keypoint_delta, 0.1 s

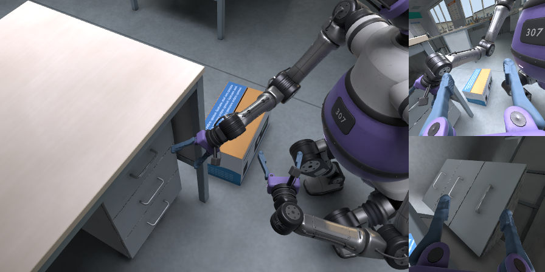R -103 1088 751, -77 63 -11, -64 -77 6, 100. L 194 945 646, 5 7 100, 100 0 -5, 100. Camera 1747, -3 79 61, 100 3 0

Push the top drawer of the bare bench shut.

done
